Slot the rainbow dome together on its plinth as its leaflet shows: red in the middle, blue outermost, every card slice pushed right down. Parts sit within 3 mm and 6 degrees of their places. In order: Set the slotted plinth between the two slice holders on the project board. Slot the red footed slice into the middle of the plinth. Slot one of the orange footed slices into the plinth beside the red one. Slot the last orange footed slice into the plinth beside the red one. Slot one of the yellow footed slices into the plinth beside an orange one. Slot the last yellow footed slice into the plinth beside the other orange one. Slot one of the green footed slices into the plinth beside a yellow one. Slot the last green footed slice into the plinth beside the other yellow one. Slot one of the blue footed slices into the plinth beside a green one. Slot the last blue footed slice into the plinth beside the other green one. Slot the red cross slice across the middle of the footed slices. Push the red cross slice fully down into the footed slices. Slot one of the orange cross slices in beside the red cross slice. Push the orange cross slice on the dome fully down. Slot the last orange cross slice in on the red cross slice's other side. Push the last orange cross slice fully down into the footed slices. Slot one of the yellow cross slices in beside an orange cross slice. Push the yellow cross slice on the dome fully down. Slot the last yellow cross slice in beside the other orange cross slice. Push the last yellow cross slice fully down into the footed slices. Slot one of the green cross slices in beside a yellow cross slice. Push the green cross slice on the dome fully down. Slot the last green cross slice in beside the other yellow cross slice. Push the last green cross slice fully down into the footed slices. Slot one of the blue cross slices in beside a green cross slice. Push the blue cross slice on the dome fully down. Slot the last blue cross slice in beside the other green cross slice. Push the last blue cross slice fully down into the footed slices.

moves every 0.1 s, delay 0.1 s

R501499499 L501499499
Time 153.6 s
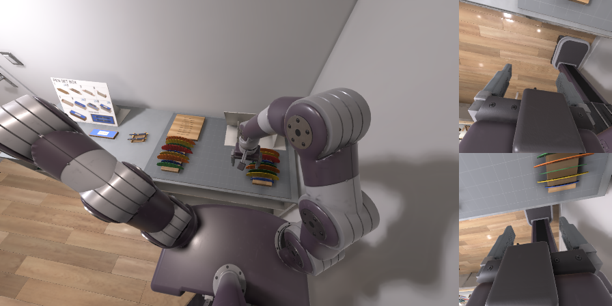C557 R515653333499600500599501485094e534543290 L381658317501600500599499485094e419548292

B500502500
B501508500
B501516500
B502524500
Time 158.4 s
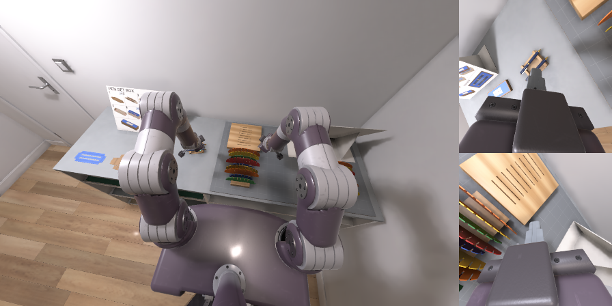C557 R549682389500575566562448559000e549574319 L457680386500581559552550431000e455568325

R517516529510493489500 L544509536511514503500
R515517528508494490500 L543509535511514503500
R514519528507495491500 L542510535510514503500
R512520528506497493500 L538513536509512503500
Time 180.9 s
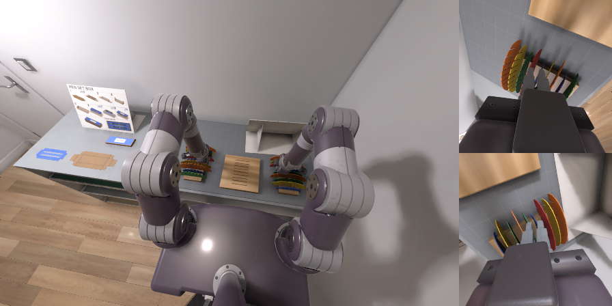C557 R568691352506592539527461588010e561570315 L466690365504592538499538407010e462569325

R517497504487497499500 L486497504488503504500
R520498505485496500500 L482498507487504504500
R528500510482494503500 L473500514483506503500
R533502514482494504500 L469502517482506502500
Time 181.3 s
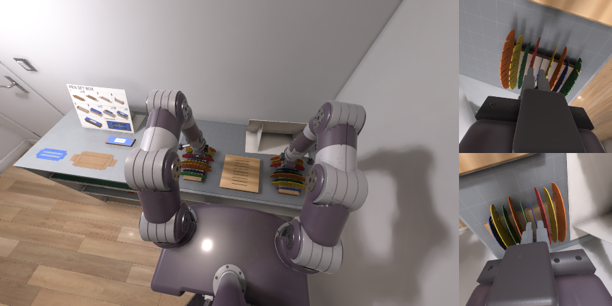C557 R575690354505598519521480596010e566569318 L460689368501598519491519402010e458568329

R531504512487496502500 L473504515487504501500
R522504507494498501500 L481504510494502501500
R512503502 L490503504
R506501500 L495501501
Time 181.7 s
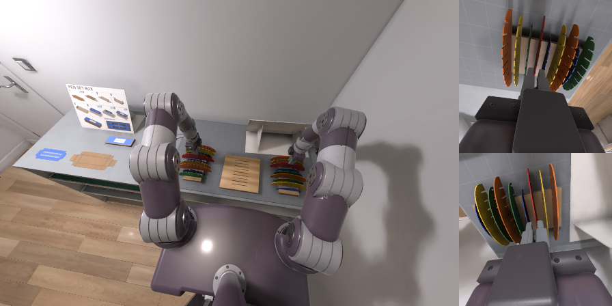C557 R587692359499600500515500599010e573577320 L449691374500600500485500401010e451575334

hold
hold
L500499500500500500500
hold
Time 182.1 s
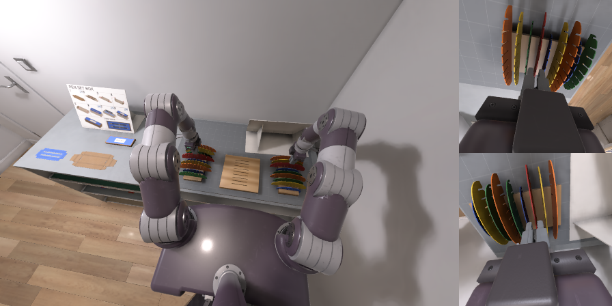C557 R588693360499600501515499599010e574578321 L449691375500600500485500401010e451576335

hold
L500505497
L501510497499500500500
L501513498
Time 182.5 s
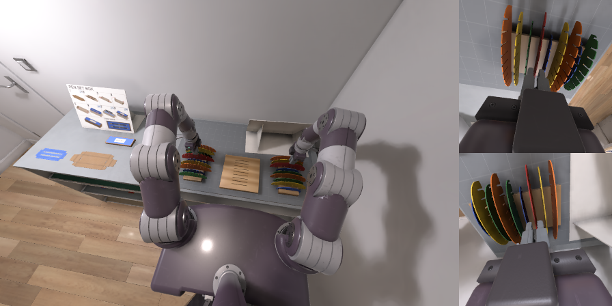C557 R588693360500600501515499599010e574578321 L449692374500600500485500401010e451576335

L500513500
L500510499
L500505499
hold
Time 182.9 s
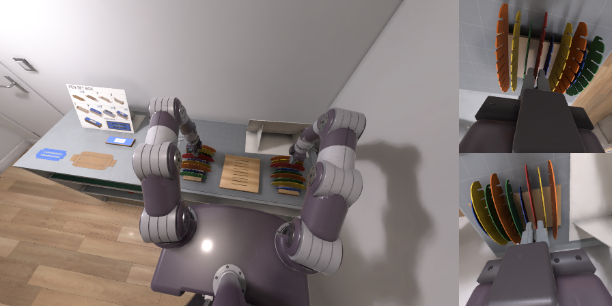C557 R588693359500600501515499599010e574578321 L449697374500600499485499401010e451581337

hold
hold
L499500499
L499500499500500500490
hold
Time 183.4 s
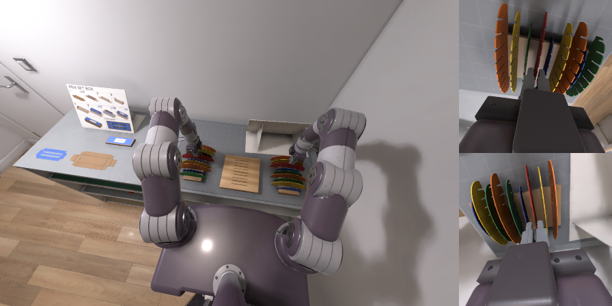C557 R588693360500600501515499599010e574578321 L449698374500600499485499401010e451581337

hold
hold
L500497499
L500491499
L503484499
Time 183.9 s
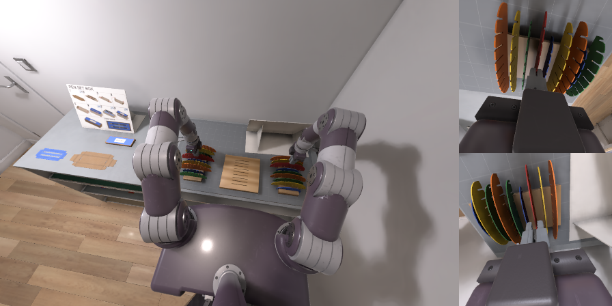C557 R588693360500600501515499599010e574578321 L449698374500600499485499401001e451581337

L513478498
L524475496
L536476492
L545479489
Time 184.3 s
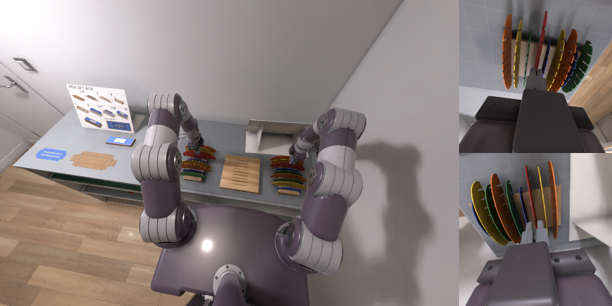C557 R588693360500600501515499599010e575578321 L454690374500600499485499401001e455574334

L549485485
L549490481
L548495477500500499500
L548498475
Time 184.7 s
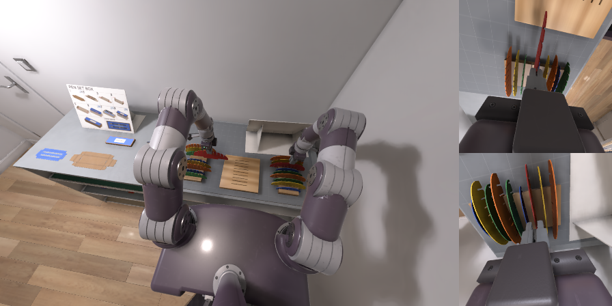C557 R588693360500600501515499599010e574578321 L473683368499600500485499401001e466568329

L548500474500500499500
L549501476
L549503478
L549506482
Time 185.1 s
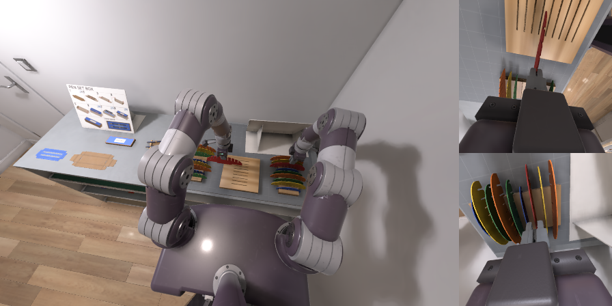C557 R588693360500600501515499599010e574578321 L493683358499600500485500401001e479566324

L547508487
L542511491
L527515495
L513519497
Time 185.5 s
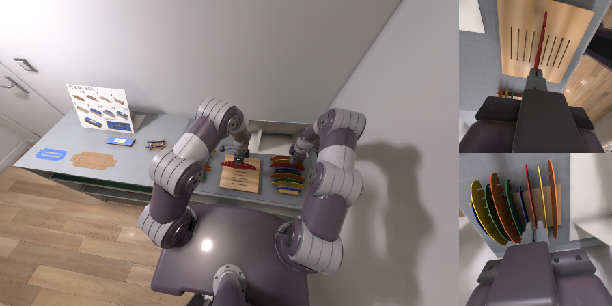C557 R588693360500600501515499599010e574578321 L513686352499600500484500401001e491570321

L504515498
L500509498
hold
hold
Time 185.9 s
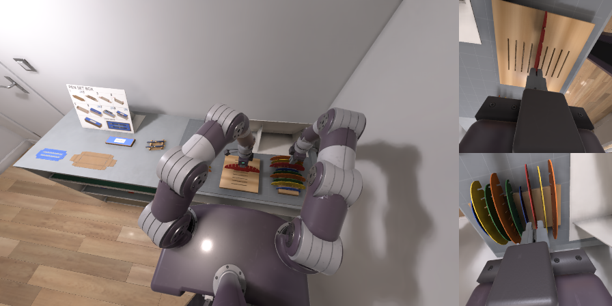C557 R588693360500600501515499599010e574578321 L516692351499600500485500401001e495576322

hold
hold
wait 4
L498500499
L497501499
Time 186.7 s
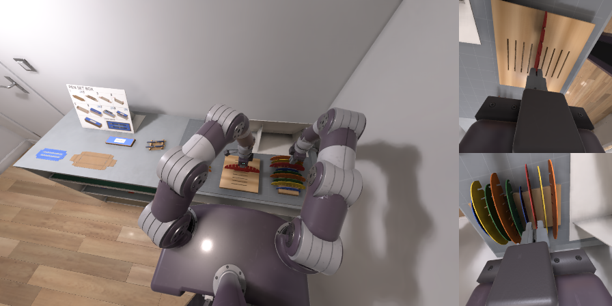C557 R588693360499600501515499599010e574578321 L516693352500600500485500401001e495576322

L496502498500501499500
L496503498
L497503498
L498504498
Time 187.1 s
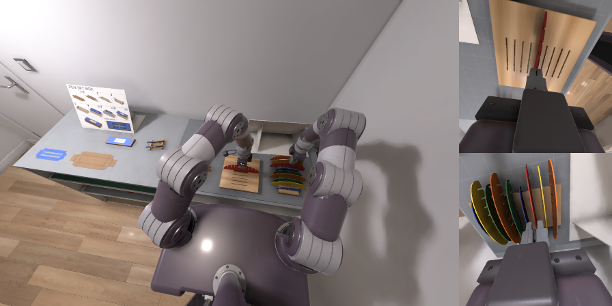C557 R588693360499600501515499599010e574578321 L515694351500600500484500401001e494576322

L499504499
L499505499
L499505499
L499504499
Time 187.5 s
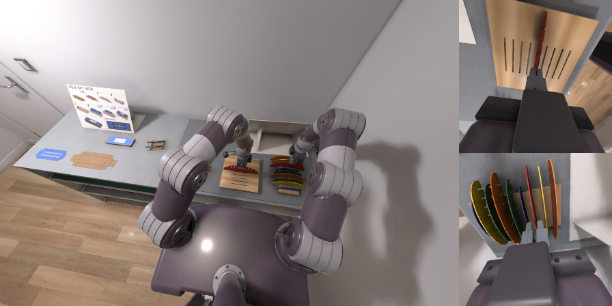C557 R588693360499600501515499599010e574578321 L515696351500600500484500401001e494578323

L499502499
hold
L499501499
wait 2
L499499499500500500500
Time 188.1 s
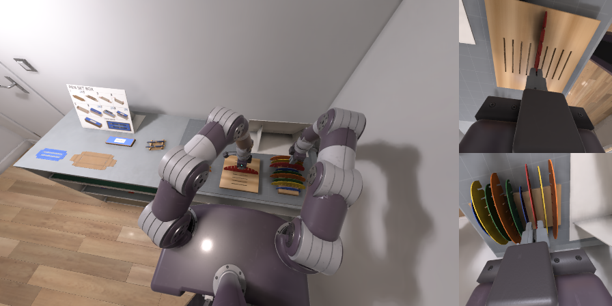C557 R588693360499600501515499599010e574578321 L515697351500600500484500401001e495579323

hold
hold
hold
L499499499500500500510
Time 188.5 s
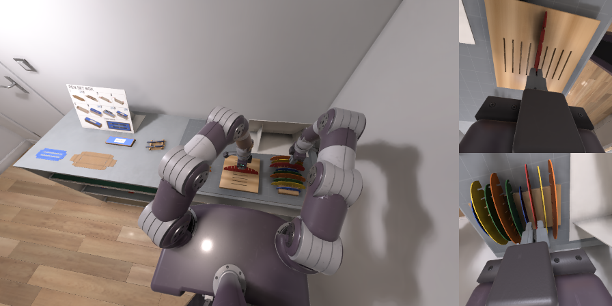C557 R588693360499600501515499599010e574578321 L515697351500600500484500401001e495579323

L499499499500500500508
hold
hold
L499497499
L499491499500500499500
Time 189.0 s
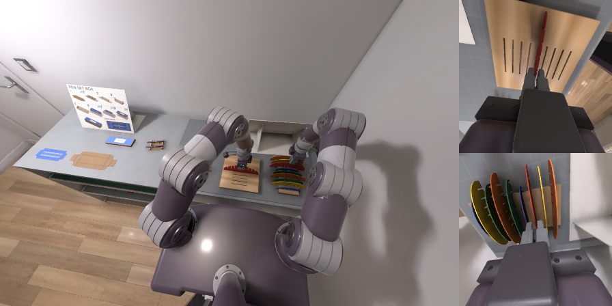C557 R588693360499600501515499599010e574578321 L515697351499600500484499401008e495579323

L496485500
L488485500
L476489500
L462494502
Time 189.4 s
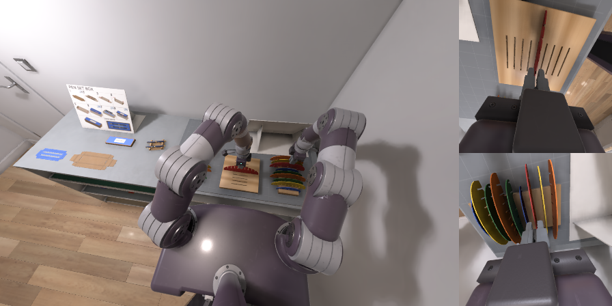C557 R588693360499600501515499599010e574578321 L513692351500600500484500401008e492574322

L451498503
L445500504
L444500503
L443499503500499501500
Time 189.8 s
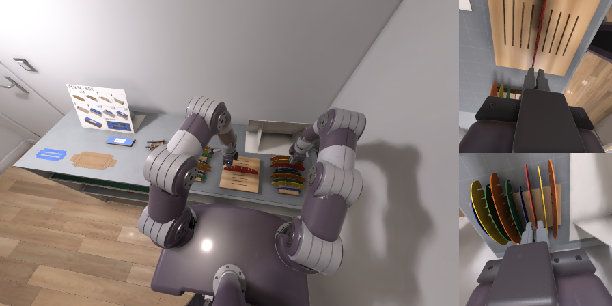C557 R588693360499600501515499599010e574578321 L495691353501600499484500401008e481571325

L444499503
L444500503
L443501503
L444502504
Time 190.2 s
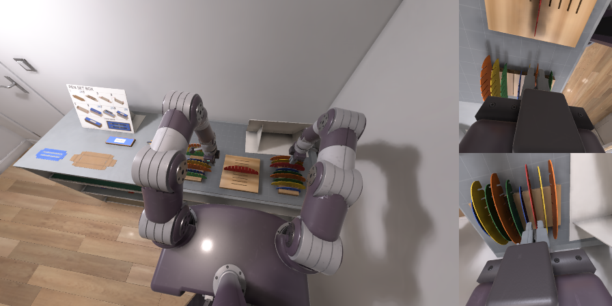C557 R588693360499600501515499599010e574578321 L475691354501600499485499401008e466569328

L448502503
L459502502
L470502501
L482501501
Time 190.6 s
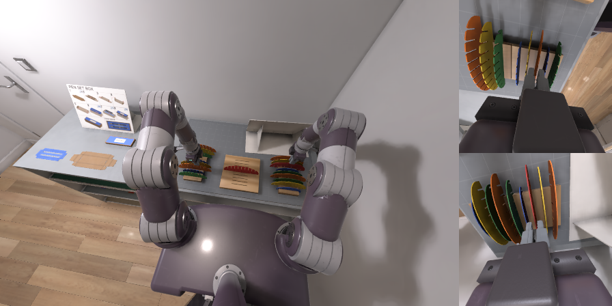C557 R588693360500600501515499599010e575578321 L451692356501600499485500401008e452570329

L491500500
hold
hold
L498503499500500501500
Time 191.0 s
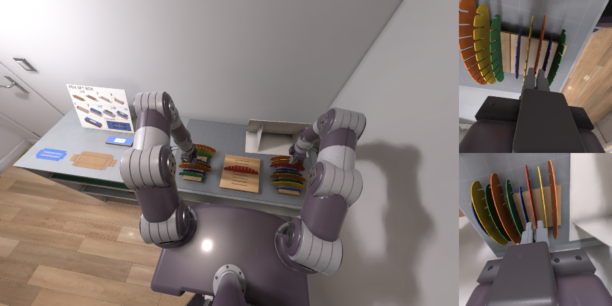C557 R588693360500600501515499599010e574578321 L446692357501600499485499401008e448571330

L497508498
L497511498501500501500
L499512499
L500508499
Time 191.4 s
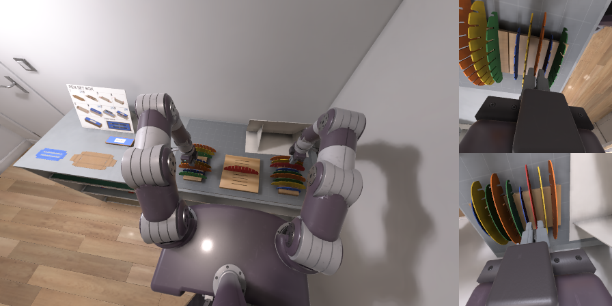C557 R588693360500600501515499599010e574578321 L445695357499600500485500401008e448573331

L500504499
hold
hold
hold
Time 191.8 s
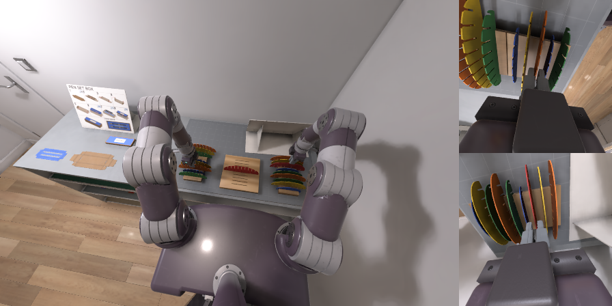C557 R588693360500600501515499599010e574578321 L445698357499600500485500401008e448575332

L500499499500500500492
hold
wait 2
L500495499
L500488499
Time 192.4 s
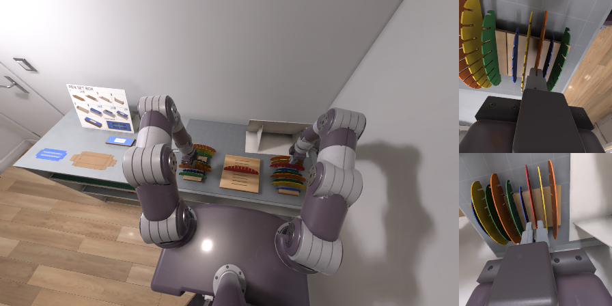C557 R588693360500600501515499599010e574578321 L445698356499600500485500401001e448575332

L506482498
L517479497
L530479495
L542481493
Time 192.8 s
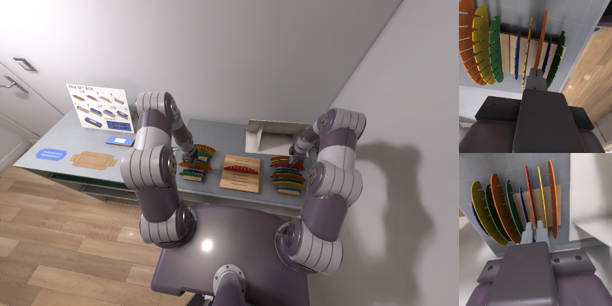C557 R588693360500600501515499599010e575578321 L447693356499600500485500401001e451570329

L549485491
L551490491
L551494491
L551497492
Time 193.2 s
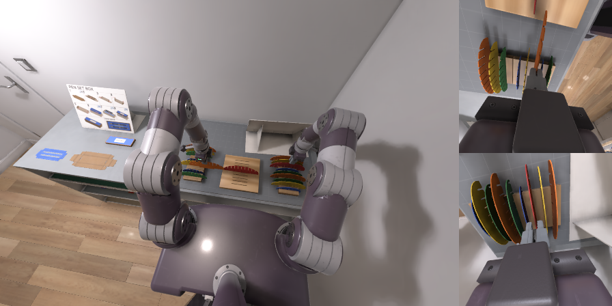C557 R588693360500600501515499599010e574578321 L467685353498600500485500401001e464564325

L552499492
L553500492
L553502492
L552503491
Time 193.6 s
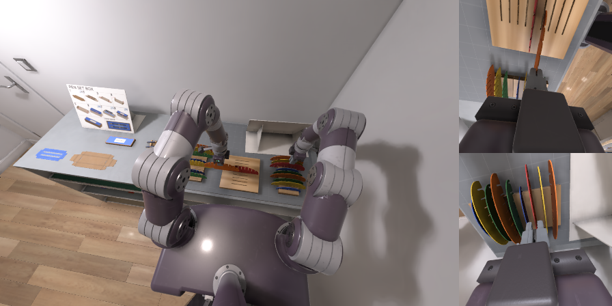C557 R588693360500600501515499599010e574578321 L489685350498600500485500401001e478565321

L549505491
L545506492
L534510494
L518516496
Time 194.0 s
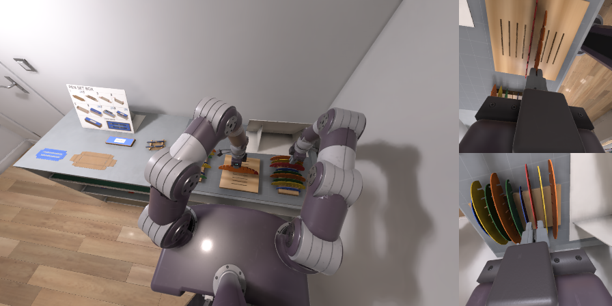C557 R588693360500600501515499599010e574578321 L509687347498600500485500401001e490569319

L506517498
L501512499
L499505499
hold
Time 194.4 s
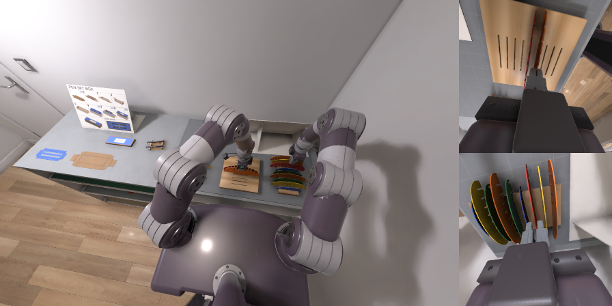C557 R588693360500600501515499599010e574578321 L515693346498600500485499401001e495574319

hold
hold
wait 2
L499500499
hold
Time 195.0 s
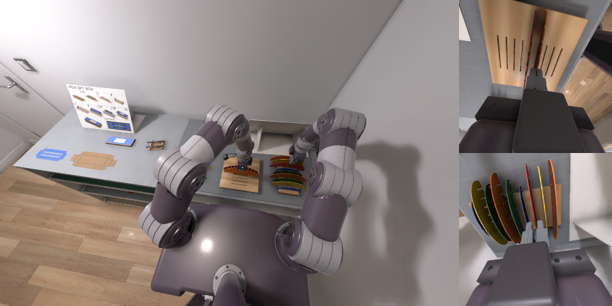C557 R588693360499600501515499599010e574578321 L515693346499600500485500401001e495575320

L498500499
hold
hold
hold
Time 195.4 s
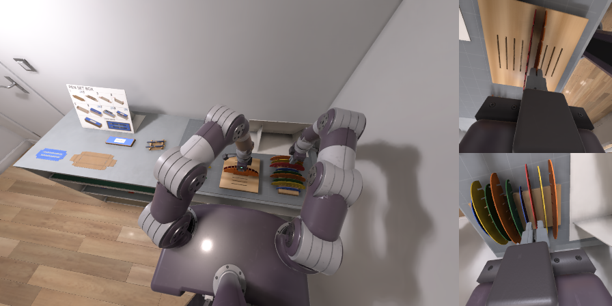C557 R588693360499600501515499599010e574578321 L514694346499600500485500401001e495575320

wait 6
L498501499500501500500
L497503499
L498504499
L499504500
L499505499
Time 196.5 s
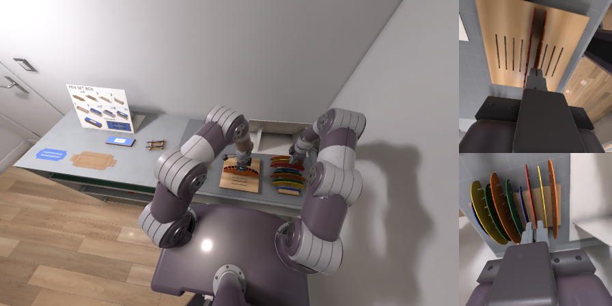C557 R588693360499600501515499599010e574578321 L514695346499600500484499401001e495576320

L499505499
L499504499
L499502499
L499501499
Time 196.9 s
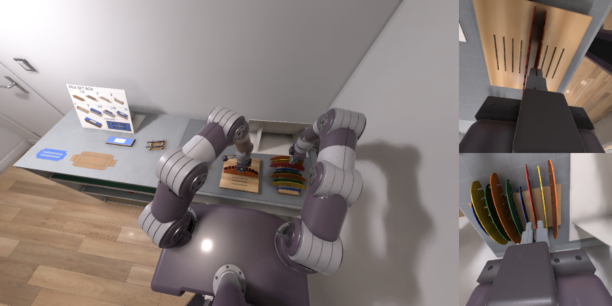C557 R588693360499600501515499599010e574578321 L514697346499600500484499401001e495577321

hold
hold
L499499499
hold
hold
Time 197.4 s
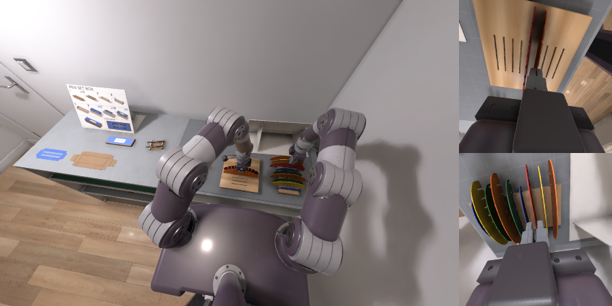C557 R588693360499600501515499599010e574578321 L514697346499600500484499401001e495577321

hold
L499499499500500500510
L499499500500500500508
hold
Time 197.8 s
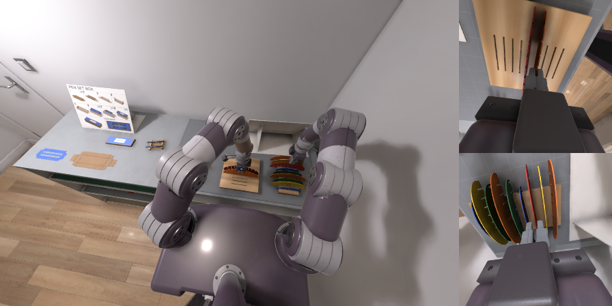C557 R588693360499600501515499599010e574578321 L514697346499600500484499401011e495577321

hold
L499497499
L499491499
L497485500
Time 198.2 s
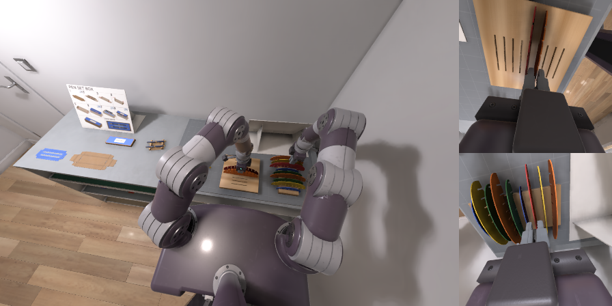C557 R588693360499600501515499599010e574578321 L514697346499600500484499401008e495577321

L492482503
L484483509
L472490519
L461497526
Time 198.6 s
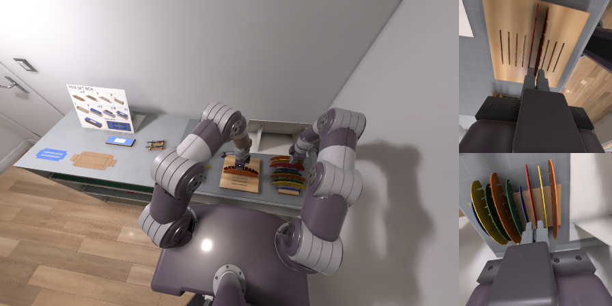C557 R588693360499600501515499599010e574578321 L512691348499600500484500401008e491572320

L455500529
L454500530500499500500
L455500531
L455499531
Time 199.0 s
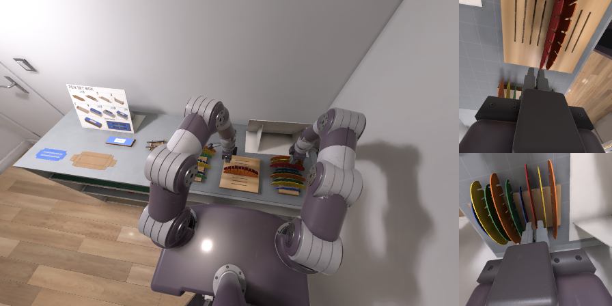C557 R588693360499600501515499599010e574578321 L494689360500600499484499401008e480572327

L454499531
L454500530
L454501531
R499499499499500500500 L455502531
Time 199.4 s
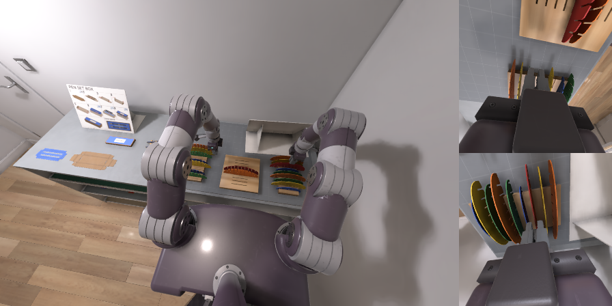C557 R588693360500600501515499599010e574578321 L476689374500600499485499401008e468576334

L456503530
L459504528
L465505523
L475504516
